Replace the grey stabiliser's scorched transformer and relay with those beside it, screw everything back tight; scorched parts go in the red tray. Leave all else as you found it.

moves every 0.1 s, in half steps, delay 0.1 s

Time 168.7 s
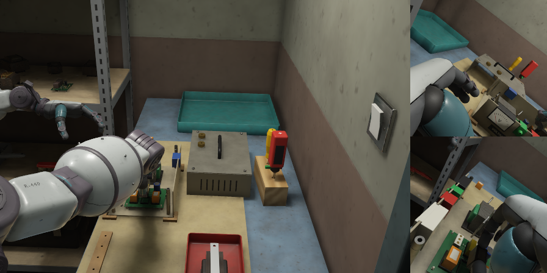C527 R462667494500599516501484599011t524536634i528578635m509556579e422591359 L402654556557539427421500439105t521505653i530379655m506379654e237644570

Re467552507
Re463556509
Re461558513
R498504499e468550512
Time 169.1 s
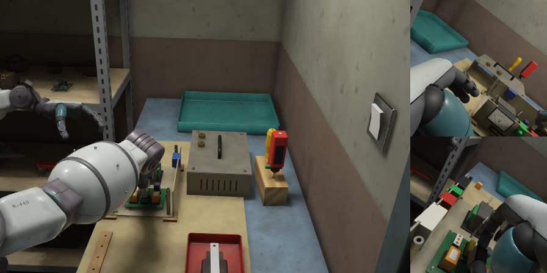C527 R462667494500599516501484599011t524536633i528578635m509556579e414603361 L402653556557539427421500439105t521505653i530379655m506379654e237644570

Re483526506
hold
hold
hold
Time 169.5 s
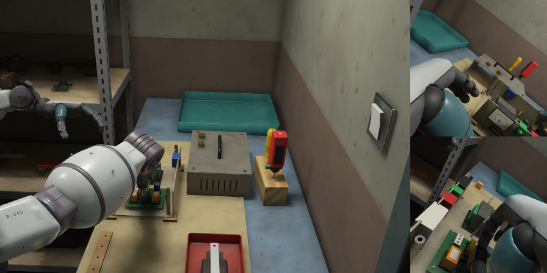C527 R462667494500599516501484599011t524536633i528578635m509556579e410609362 L402654556557539427421500439105t521505653i530379655m506379654e237644570

hold
R505484496500502500500t503516492i501486494
R511466488500506500500t503514493i501488495
R526450473500514500500t502512494i500490496
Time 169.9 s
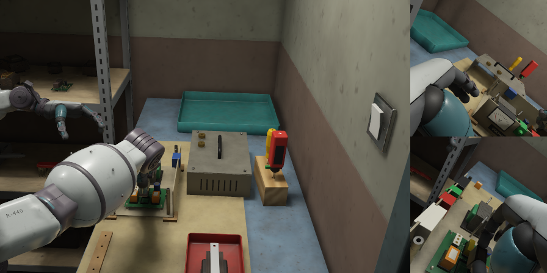C527 R463665493501599515502485599011t524535633i527578635m509556579e410609362 L402654556557539427421500439105t521505653i530379655m506379654e237644570

R541444454500522500500t502511495i501491497
R561450435499532502500i501492497
R576464421499538502500t502510495e478452458
R583484411499542502500i501493497e466474466
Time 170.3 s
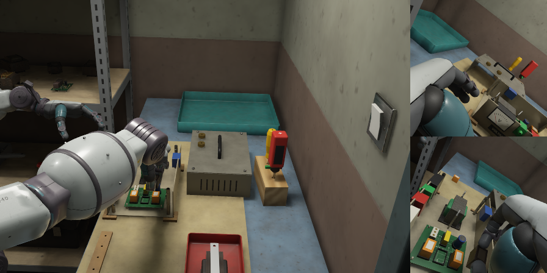C527 R471655485503599515518485597012t525535634i527578635m509556579e410598355 L402654556557539427421500439105t521505653i530379655m506379654e237644570

R584502409500544500500t502509496
R586518410498544499500i501493498
R585528412498544499500t501508496
R585534412497544501500
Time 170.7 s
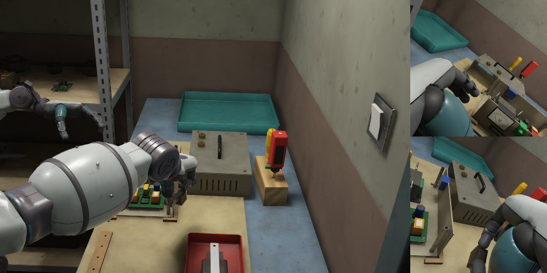C527 R490655465506599514547485587011t526536633i526579635m509556579e402595349 L402654556557539427421500439105t521505653i530379655m506379654e237644570

R582534413497544501500
R576534421498540499500t500507497
R563536434498534499500
R537546461496522498500i501493496
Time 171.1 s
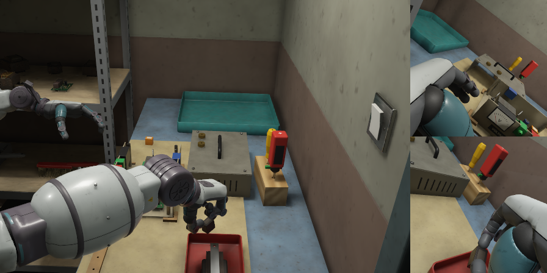C527 R507661447508599511572486568011t526536632i526579636m509556579e398601350 L402654556557539427421500439105t521505653i530379655m506379654e237644570

R514554487
R503556499
R499552502
R499542502
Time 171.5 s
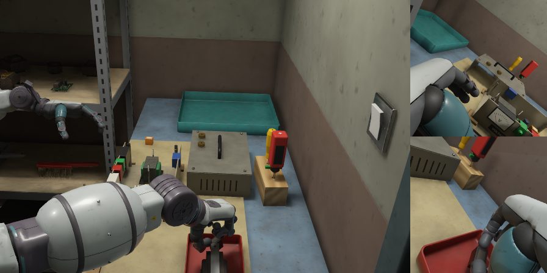C527 R513673442510599509578487561011t526536632i526579636m509556579e397607354 L402654556557539427421500439105t521505653i530379655m506379654e237644570

R499530502
R500522500
R498518499t500505498i501494498
R498512499t500501500i500498499
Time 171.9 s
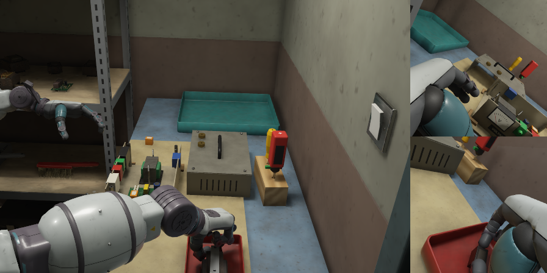C527 R513679442510599509578487561011t525537632i526580636m509556579e396610356 L402654556557539427421500439105t521505653i530379655m506379654e237644570

Rt500499501i500499500
Rt501498501i500500499
R498506499i500501500
Rt500498500
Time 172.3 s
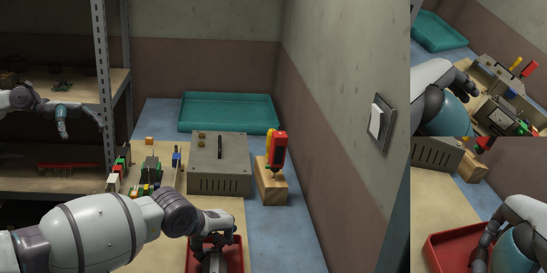C527 R513680442510599509578487561013t526536632i526581635m509556579e396611356 L402654556557539427421500439105t521505653i530379655m506379654e237644570

Rt500496500i500503500
Rt499492502i499507500m500499504
R502496501t499495501m500499505
R502482501i500503500m500499511
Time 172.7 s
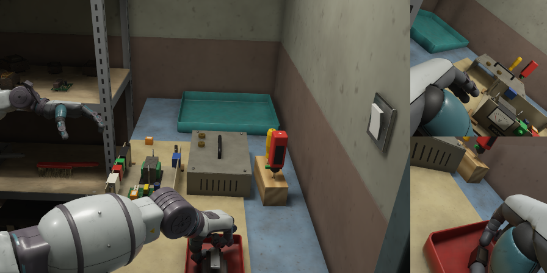C527 R512680442510599509578487561021t525530633i525586635m509555580e396611356 L402654556557539427421500439105t521505653i530379655m506379654e237644570

R500470500m500499508
R498476499t499501500i500499500m500500510
Rm500500506
Rm500501505
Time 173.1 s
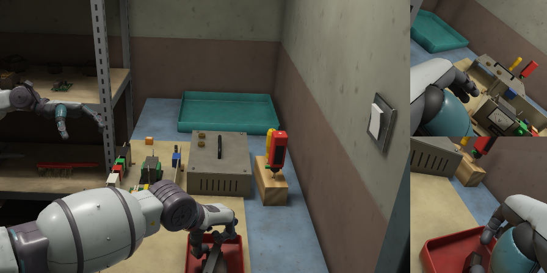C527 R512675442510599508578487561022t524529633i525587635m509554591e396609355 L402654556557539427421500439105t521505653i530379655m506379654e237644570

R502502501
hold
R500500500
R500470500m499499500
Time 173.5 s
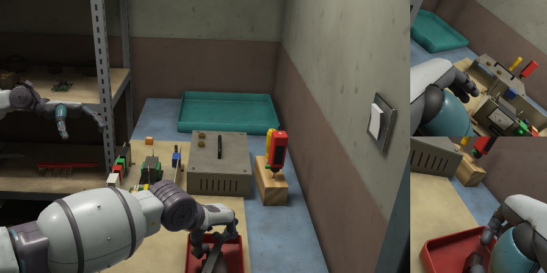C527 R512675442510599509578487561021t524529633i525587635m509555594e396609355 L402654556557539427421500439105t521505653i530379655m506379654e237644570

R499432502
R490424531500486500500m500499499
R474446568502470501500
R463466596502458501500m500500499e552468508
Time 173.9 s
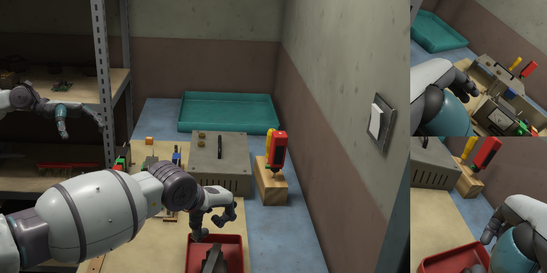C527 R511663446510599509574486566021t524530633i525587635m508554594e398604352 L402654556557539427421500439105t521505653i530379655m506379654e237644570

R459478612500450500500e561482522
R458486618500448500500e563496535
R456488617502448501500e560516549
R456484617504448502500e556534560
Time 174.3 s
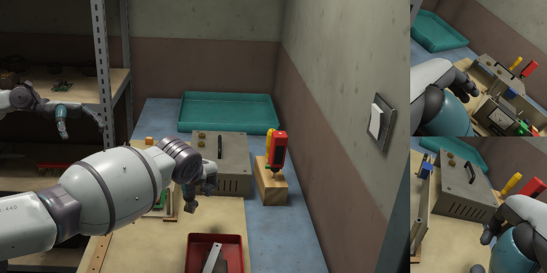C527 R502659470506599512546487588021t524530633i525587635m508554593e411599356 L402654556557539427421500439105t521505653i530379655m506379654e237644570

R455488619504446502500e555548574
R456488622502446501500e555554587
R456488622502448501500e555554599
R456494622502448501500e553554607
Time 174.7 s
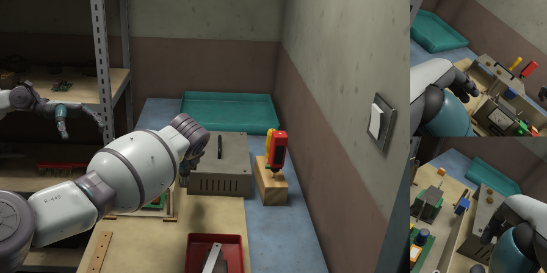C527 R493656492501599514514486598021t524530633i525587635m508554593e422608371 L402654556557539427421500439105t521505653i530379655m506379654e237644570

R455498619502448501500
R457496620502448501500
R455496619502448501500
R455500619500448500500
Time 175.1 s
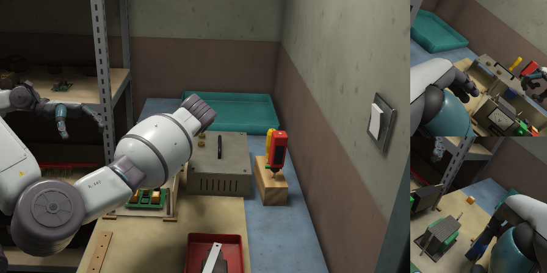C527 R482655521495599514470485594021t524530633i525587635m508554593e434618395 L402654556557539427421500439105t521505653i530379655m506379654e237644570

R455498619500448500500
R455498619500450500500
R455500619500450500500
R455506619500450500500
